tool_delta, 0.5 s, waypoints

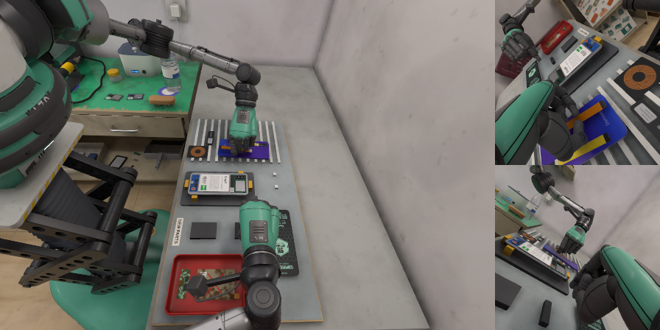R 29 468 264, -2 77 63, -1 -63 77, 0, tips 21 44 80, 17 48 124, 6 44 74, -10 40 66, -22 39 60. L -2 505 496, 0 100 -3, 10 3 99, 1, tips 18 -35 106, 19 -57 107, 6 -44 65, -10 -41 59, -21 -40 53. Base. Camera 538, 5 75 66, 100 -6 0

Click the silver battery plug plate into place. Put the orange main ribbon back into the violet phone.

R500500500500500500500t501500500i500499500m500500500r500500500l500500500 L520421478500500500499t501496499i501504499m500499500r499499499l500499499 B500500500
